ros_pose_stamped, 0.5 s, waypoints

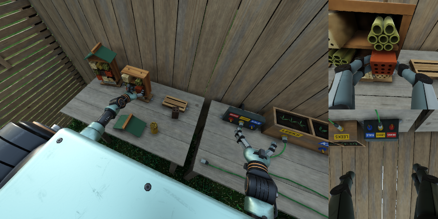R 479 -265 297, 96 -8 -28, 6 100 -7, 126, tips 0 -75 146, 12 74 147, -12 74 147. L 622 452 165, 91 1 -41, 1 -100 0, 44, tips 0 31 145, 12 -31 147, -12 -30 146. Base. Camera 119 30 841, 52 22 -83, 40 -92 0
right_pose: {position: {x: 0.4790, y: -0.2646, z: 0.2966}, orientation: {x: 0.003, y: 0.799, z: -0.046, w: 0.600}}
right_gripper: {position: 0.1261}
right_thumb: {thumb_x: 0.0000, thumb_y: -0.0749, thumb_z: 0.1456}
right_index: {index_x: 0.0115, index_y: 0.0737, index_z: 0.1467}
right_middle: {middle_x: -0.0115, middle_y: 0.0737, middle_z: 0.1467}
left_pose: {position: {x: 0.6219, y: 0.4518, z: 0.1651}, orientation: {x: -0.840, y: -0.004, z: -0.542, w: 0.002}}
left_gripper: {position: 0.0440}
left_thumb: {thumb_x: 0.0000, thumb_y: 0.0305, thumb_z: 0.1450}
left_index: {index_x: 0.0115, index_y: -0.0307, index_z: 0.1466}
left_middle: {middle_x: -0.0115, middle_y: -0.0305, middle_z: 0.1460}
base: {forward: 0.0000, left: 0.0000, turn_left: 0.000}

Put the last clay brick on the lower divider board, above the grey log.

right_pose: {position: {x: 0.4780, y: -0.2649, z: 0.2970}, orientation: {x: 0.003, y: 0.799, z: -0.046, w: 0.600}}
right_index: {index_x: 0.0115, index_y: 0.0736, index_z: 0.1468}
right_middle: {middle_x: -0.0115, middle_y: 0.0736, middle_z: 0.1468}
left_pose: {position: {x: 0.6391, y: 0.4510, z: 0.1658}, orientation: {x: -0.839, y: -0.005, z: -0.544, w: 0.002}}
left_gripper: {position: 0.0294}
left_thumb: {thumb_x: 0.0000, thumb_y: 0.0070, thumb_z: 0.1377}
left_index: {index_x: 0.0115, index_y: -0.0115, index_z: 0.1415}
left_middle: {middle_x: -0.0115, middle_y: -0.0115, middle_z: 0.1411}
